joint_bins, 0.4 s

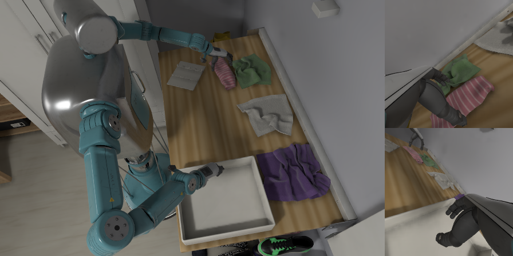R joints 21 91 -57 128 39 -22 41, 340 -318 936, 1 10 -99, 91 42 5, 50, tips 15 14 124, 21 79 125, 4 80 125. L joints 35 47 -47 88 27 -49 46, 550 326 874, 8 -3 -100, -99 -10 -8, 88, tips 15 4 125, 21 -99 126, 4 -98 125. Torso joints 390. Base. Camera 305 -713 1915, 1 55 -84, 98 -18 -11

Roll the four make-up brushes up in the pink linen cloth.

128 128 128 128 128 128 128 135 128 128 128 128 128 128 128 128 128 138 117 124 93 141 141 110 247 128 130 128 128 127 128 128 127 128 128 128 128 128
